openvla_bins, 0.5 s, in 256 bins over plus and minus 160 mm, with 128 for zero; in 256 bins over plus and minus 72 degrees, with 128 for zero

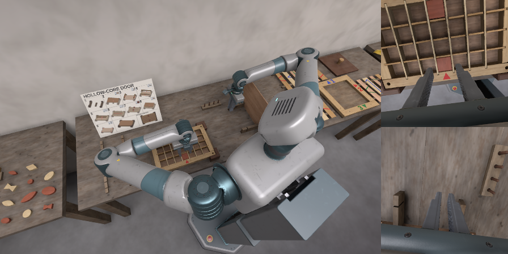R 263 -124 1209, -2 52 85, -33 -81 49, 14. L -32 144 1050, -1 52 86, 94 -28 18, 49. Base. Camera 1904, 2 -52 -85

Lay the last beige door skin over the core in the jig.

128 128 128 128 128 128 28 127 127 127 128 127 128 98 128 128 128
